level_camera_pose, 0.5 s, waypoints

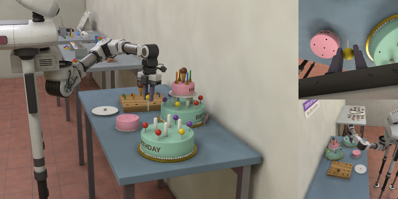R -3 539 1708, -4 100 -3, 77 1 -63, 24. Base. Camera 709, 0 30 95, 100 0 0
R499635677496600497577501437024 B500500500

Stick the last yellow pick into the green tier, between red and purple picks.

R506637646496600496578500437015
